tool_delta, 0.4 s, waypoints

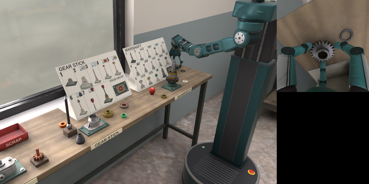R 302 710 1838, 0 100 0, -9 0 -100, 72, tips 0 -43 152, 38 22 152, -39 22 153. Base. Camera 739, 1 46 89, 100 -2 0

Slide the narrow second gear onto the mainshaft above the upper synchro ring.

R500500500500500500476t500531490i462478484m538478484 B500500500
